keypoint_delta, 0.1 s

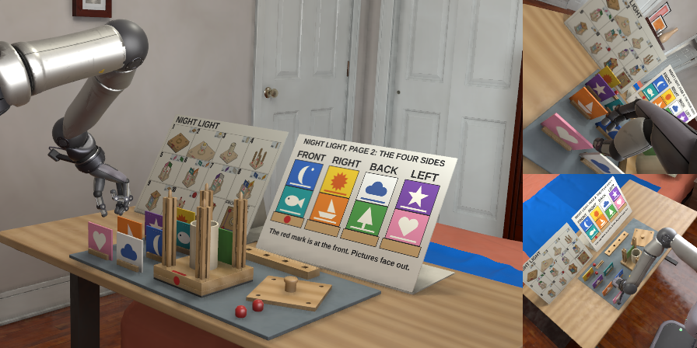R -310 410 1578, 4 100 -5, 77 0 64, 21, tips 13 22 104, 20 56 105, 5 56 105, -8 34 55. Base. Camera 526, 1 20 98, 100 -4 0

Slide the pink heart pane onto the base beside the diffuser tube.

R478518506492502504491501518t500500500i500500500r500500500 B500500500
